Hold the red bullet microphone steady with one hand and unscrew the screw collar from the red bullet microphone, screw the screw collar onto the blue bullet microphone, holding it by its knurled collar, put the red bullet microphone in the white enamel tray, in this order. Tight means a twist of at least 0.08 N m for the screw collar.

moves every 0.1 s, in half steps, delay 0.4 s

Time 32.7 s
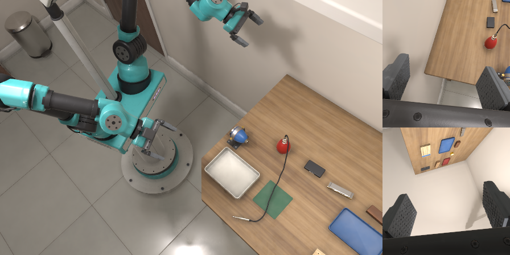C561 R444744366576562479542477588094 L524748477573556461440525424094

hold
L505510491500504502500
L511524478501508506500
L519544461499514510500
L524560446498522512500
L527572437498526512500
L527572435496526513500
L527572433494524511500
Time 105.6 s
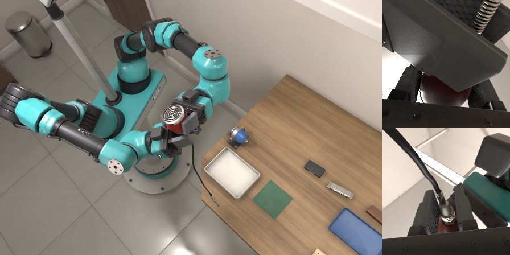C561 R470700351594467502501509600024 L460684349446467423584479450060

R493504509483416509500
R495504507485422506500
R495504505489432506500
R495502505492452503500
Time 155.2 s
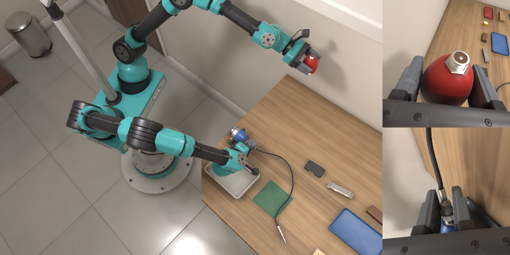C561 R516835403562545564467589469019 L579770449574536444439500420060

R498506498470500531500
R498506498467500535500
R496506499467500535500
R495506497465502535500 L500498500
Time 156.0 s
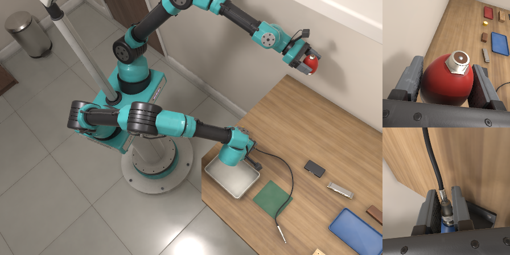C561 R516836402544576547445564447018 L579770449574536444439500420060

R493504493447502552500
R493504491444502557500
R493502491444502557500
R493500491445502554500
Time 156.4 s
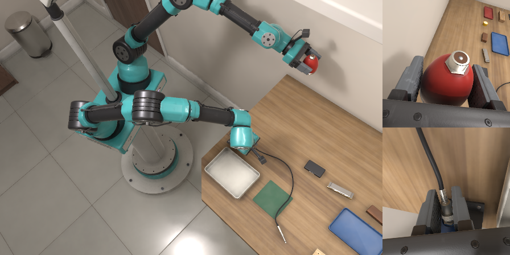C561 R515837402519595523431530434018 L579770449574536444439500420060

R493500491445502554500
R495500491451500550500
R495498493457500541500
R495500493470500529500
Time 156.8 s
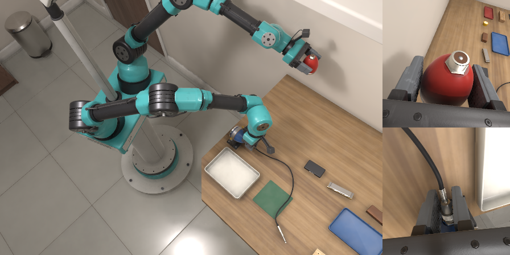C561 R514836401477596483431472434018 L579770449574536444439500420060

R495500495482500517500
hold
hold
R500500500500500500500
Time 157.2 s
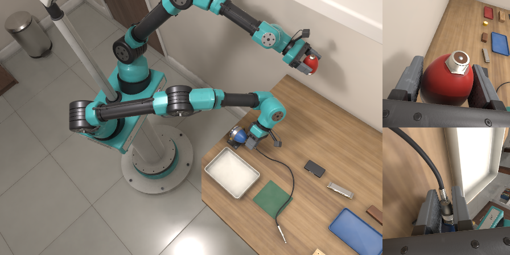C561 R513836400447572455448431450018 L579770449574536444439500420060

hold
hold
L500498498
R500500500500500500510
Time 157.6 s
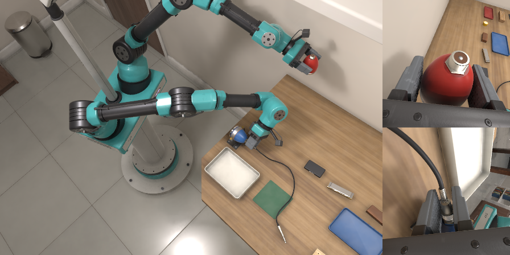C561 R513836400444567452451426453018 L579770449574536444439500420060

R500500500500500500506
hold
R500502500512500486500 L498500502
R502504500528500470500
R504502499542500455500
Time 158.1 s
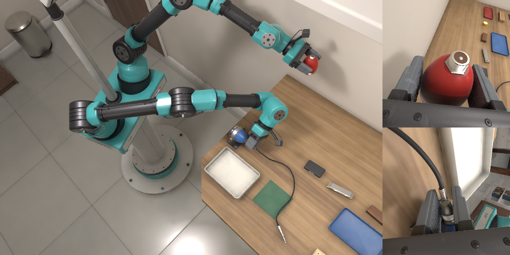C561 R513836400444567452451426453019 L579769448574536443439500420060

R505506503554500444500
R505502505560500439500 L500498500
R505500505562500438500
R507498507558500441500
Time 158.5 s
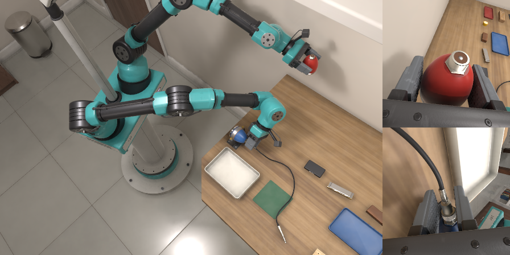C561 R513836400449574456446433449024 L579770449574536444439500420060

R507496503551502446500
R505498503546502453500
R503498504542500457500
R503498504539498460500
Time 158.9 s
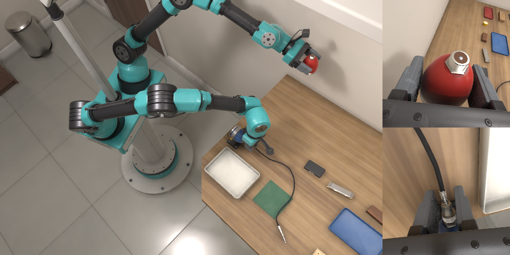C561 R514837401491600497428492431024 L579770449574536444439500420060

R505496503537498462500
R505498503537500464500
R503496504535500465500
R502496502535500463500
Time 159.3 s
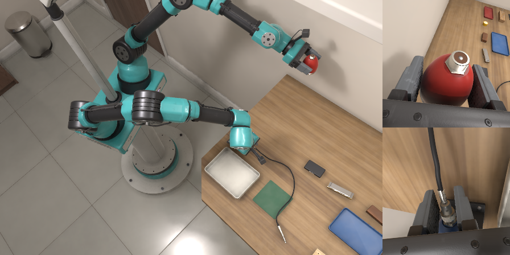C561 R515837402527591531433541437024 L579770449574536444439500420060

R504494501535498463500
R506496499528498470500
R504496499519500479500
hold
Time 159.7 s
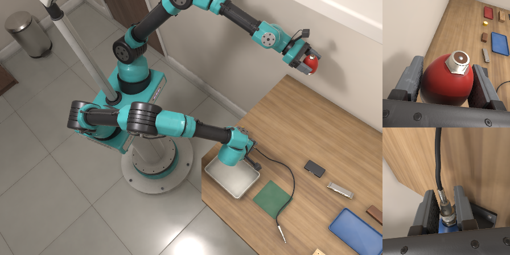C561 R516836403549570551449571452024 L579770449574536444439500420060

hold
hold
R500500500502498500476
R500500500
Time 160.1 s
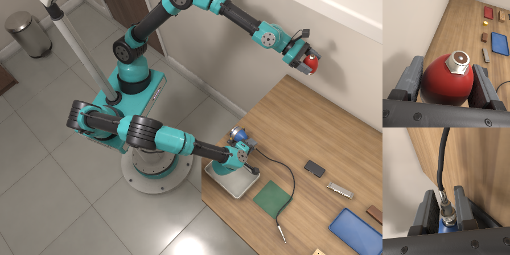C561 R516835403562547563466588468024 L579770449574536444439500420060

R500502500500500500500
hold
R500502500493500507500
R498504500479500521500
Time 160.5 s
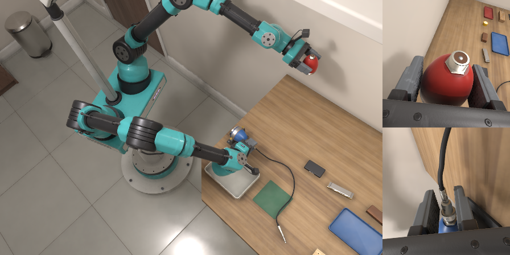C561 R516835403562545564467589469021 L579770449574536444439500420060

R498506500468500533500
R498506498467500535500
R498506498467500535500
R498506498465502535500
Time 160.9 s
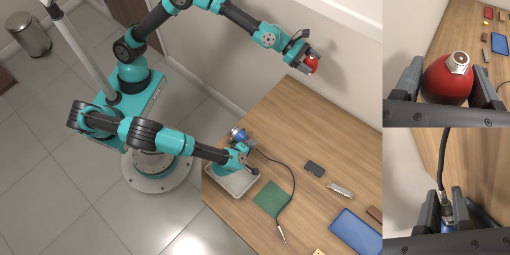C561 R516835403561548563465588467018 L579770449574536444439500420060

R498506498465502537500
R497506496465502537500
R497504496461502538500
R495504495454502545500
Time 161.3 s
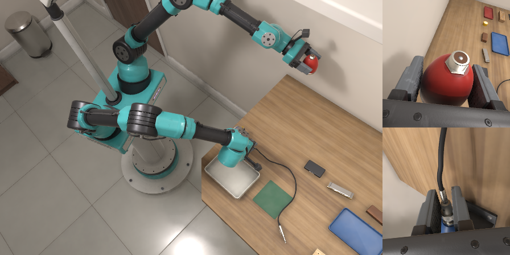C561 R516836402545575549446566448018 L579770449574536444439500420060

R495504493447502552500
R495502493444502557500
R495502493444502557500
R495500493444502557500
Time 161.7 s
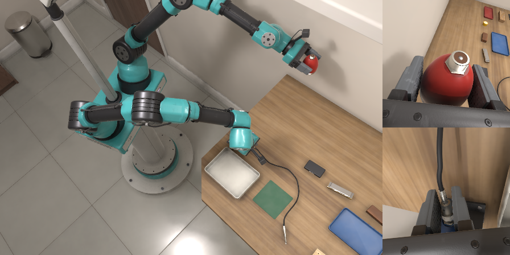C561 R515836402524593529433538436018 L579770449574536444439500420060

R495498493445502553500
R497498492452500545500
R497498494461500538500
R499498496473500524500
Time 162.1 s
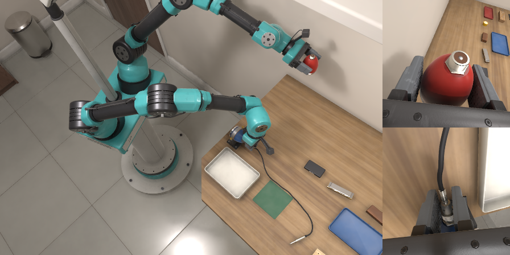C561 R514837401479597486430476433018 L579770449574536444439500420060

R499500496484500513500
hold
hold
R500500500500500500500
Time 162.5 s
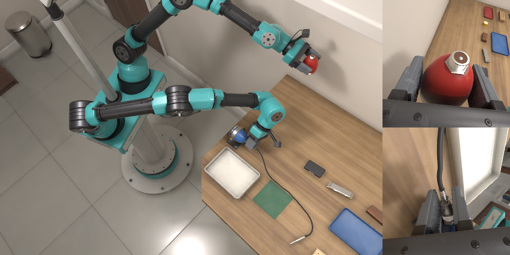C561 R513836400450576459445436447018 L579770449574536444439500420060

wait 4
R500500500500500500510
R500500500500500500506
hold
hold
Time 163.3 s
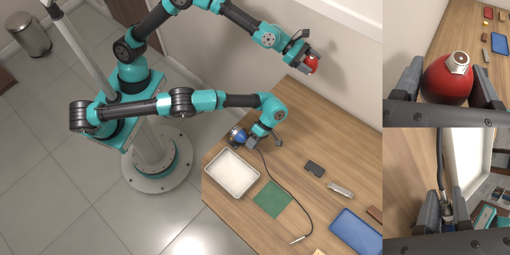C561 R513836400444567452452426453018 L579770449574536444439500420060

R500500500507500491500
R502502500523500474500
R504504501538500458500
R505504503551500446500
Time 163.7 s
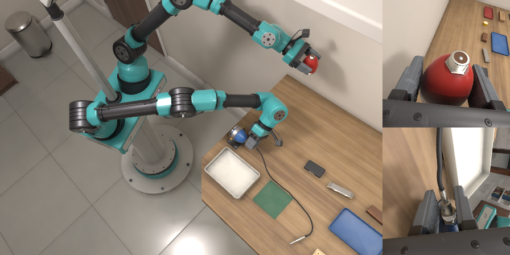C561 R513836400444567452452426453024 L579770449574536444439500420060

R505502505558500441500
R505502505562500438500
R505500507560502439500
R505496505553502446500
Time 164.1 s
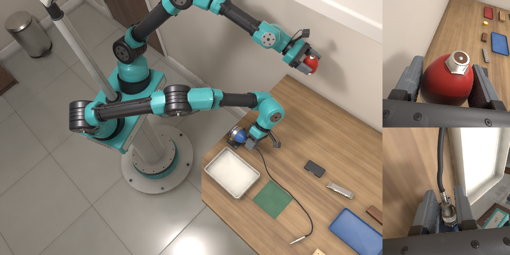C561 R513836400453579460443439445024 L579770449574536444439500420060

R505496505547500451500
R505498503544498455500
R504498501541500460500
R505498503537500462500
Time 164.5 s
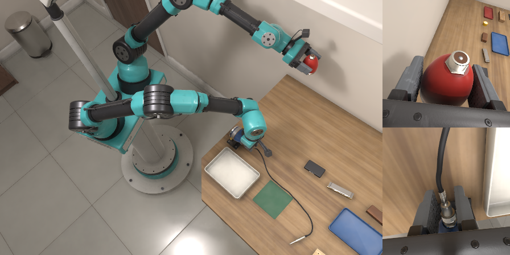C561 R514837401499600504427502431024 L579769449574536444439500420060

R503498504537500462500
R502496502537498462500
R504496501535498463500
R505496503535500463500
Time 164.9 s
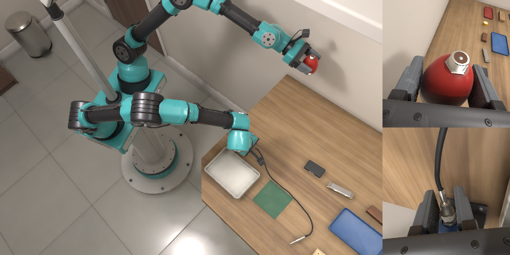C561 R515837402531588535436547439024 L579770449574536444439500420060

R504496501530500469500
R504496497521498479500
R502496500512498488500
hold
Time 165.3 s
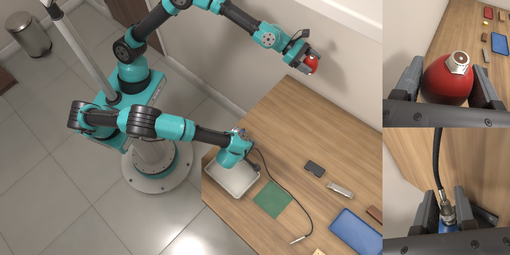C561 R516836403551568552450573453024 L579769449574536444439500420060

R500500500502500498500
hold
hold
R500502500500500500476
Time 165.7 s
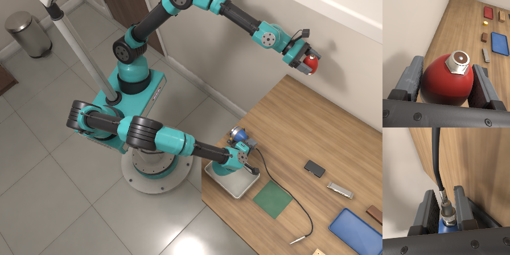C561 R516835403562546563466589468024 L579770449574536444439500420060

hold
hold
hold
hold
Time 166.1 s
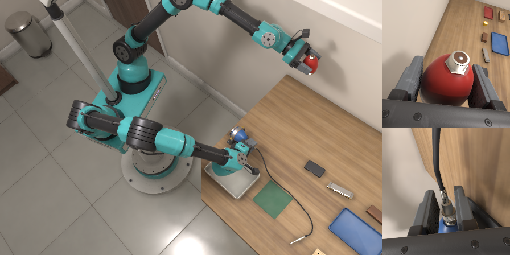C561 R516835403562545564467589469024 L579770449574536444439500420060

R498502500492500511500
R498504500477500526500
R496506501468500533500
R496506501467500535500
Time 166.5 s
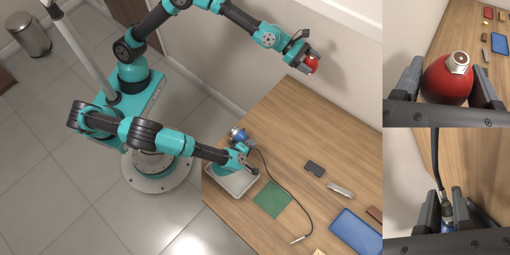C561 R516835403562545564467589469018 L579770449574536444439500420060

R496506499467500537500
R496506499465500537500
R496504499465500535500
R496504499465502535500
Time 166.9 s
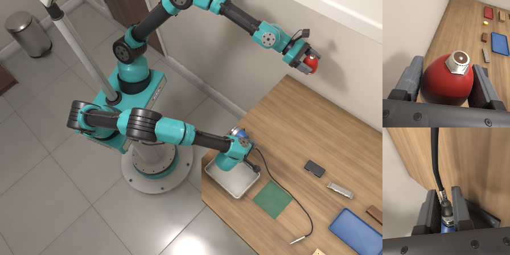C561 R516836403552566554452575454018 L579770449574536444439500420060

R495504497461502540500
R495504495455502549500
R495502495447502554500
R495500495444502557500
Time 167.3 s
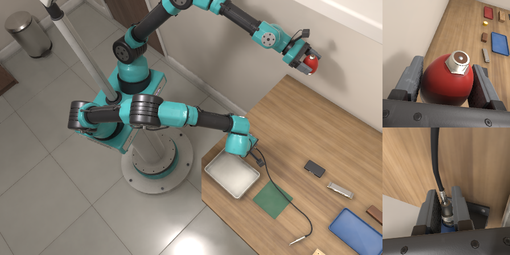C561 R516836402530589534436545438018 L579770449574536444439500420060

R495500495443502555500
R495498493443502555500
R495498495447502552500
R497498494452500547500
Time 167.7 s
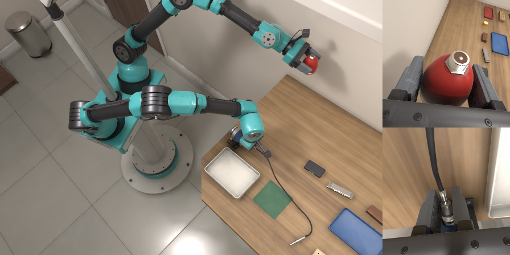C561 R514837401494600500428495431018 L579770449574536444439500420060

R497498496463500536500
R498498498475502522500
R500500498485502510510
R500500498494500503506
